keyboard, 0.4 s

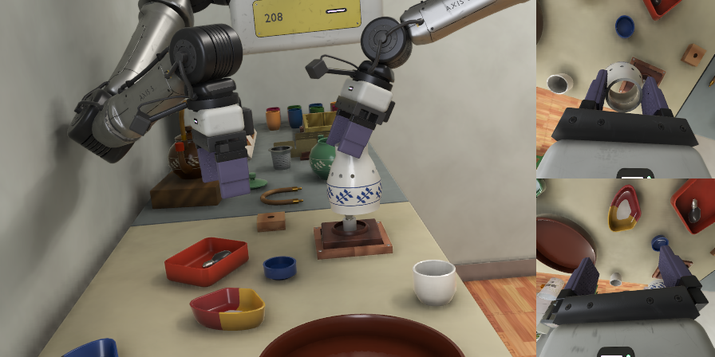R -83 215 823, 2 100 -1, -34 1 94, 94. L 104 218 984, -46 88 -9, -20 0 98, 53. Base. Camera 424, -3 26 97, 99 10 0

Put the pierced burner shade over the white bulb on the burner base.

L> a3 f7 w75 e7 x4
